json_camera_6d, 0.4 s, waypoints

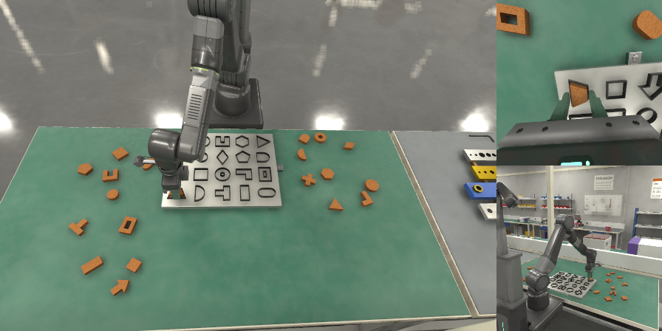R -226 78 929, -7 59 81, -6 -81 58, 36. Base. Camera 853, 7 -59 -80
{"arm": {"position": [-0.226, 0.078, 0.929], "rotation": [-0.996, 0.005, -0.087, -0.055, -0.811, 0.583], "gripper": 0.036}, "base": [0.000, 0.000, 0.000]}

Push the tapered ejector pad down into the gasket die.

{"arm": {"position": [-0.227, 0.072, 0.919], "rotation": [-0.996, 0.005, -0.088, -0.055, -0.810, 0.584], "gripper": 0.036}, "base": [0.000, 0.000, 0.000]}
